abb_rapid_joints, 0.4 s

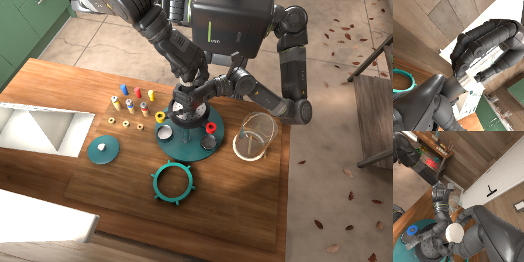R joints 134 34 -88 85 134 -79 -25, 463 -69 324, -1 -1 -100, 12 99 -1, 38, tips 15 17 124, 23 72 125, 6 69 125, -10 43 56, -22 42 51. L joints 65 19 -49 121 38 -43 113, 454 -132 257, -15 -99 -3, -99 15 -1, 42, tips 15 25 115, 20 -33 76, 6 -31 74, -8 -27 72, -29 -116 93. Torso joints 170. Base. Camera 828 25 755, -44 -8 -89, -21 98 1
T_ROB_R: MoveAbsJ [134.4,34.3,-88.5,84.5,133.6,-79.4,-25.3], vmax, fine, tool0;
T_ROB_R: g_MoveTo 38.0;
T_ROB_R: Set_thumb [15.1,17.4,124.3];
T_ROB_R: Set_index [23.3,71.6,125.1];
T_ROB_R: Set_middle [6.1,69.3,124.8];
T_ROB_R: Set_ring [-9.7,43.3,55.7];
T_ROB_R: Set_little [-21.9,41.7,51.0];
T_ROB_L: MoveAbsJ [65.1,19.1,-49.5,120.7,38.1,-43.1,112.9], vmax, fine, tool0;
T_ROB_L: g_MoveTo 42.4;
T_ROB_L: Set_thumb [15.1,25.5,115.5];
T_ROB_L: Set_index [19.7,-33.3,75.7];
T_ROB_L: Set_middle [6.2,-30.6,74.3];
T_ROB_L: Set_ring [-8.4,-27.1,71.6];
T_ROB_L: Set_little [-28.7,-116.3,93.1];
Set_torso [170.5];
Set_base [0.0,0.0,0.0];

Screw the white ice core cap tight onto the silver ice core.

T_ROB_R: MoveAbsJ [151.6,35.6,-103.6,100.2,115.3,-68.3,31.0], vmax, fine, tool0;
T_ROB_R: g_MoveTo 23.4;
T_ROB_R: Set_thumb [18.1,40.3,119.3];
T_ROB_R: Set_index [21.4,59.7,122.2];
T_ROB_R: Set_middle [6.2,58.5,121.1];
T_ROB_R: Set_ring [-10.2,42.9,55.7];
T_ROB_R: Set_little [-21.4,41.0,51.2];
T_ROB_L: MoveAbsJ [65.0,19.3,-49.5,120.5,38.5,-42.8,112.8], vmax, fine, tool0;
T_ROB_L: g_MoveTo 44.2;
T_ROB_L: Set_thumb [15.1,26.0,115.0];
T_ROB_L: Set_index [19.9,-35.1,71.1];
T_ROB_L: Set_middle [6.5,-33.1,66.5];
T_ROB_L: Set_ring [-8.7,-29.7,65.2];
T_ROB_L: Set_little [-28.6,-116.3,93.0];
Set_torso [171.5];
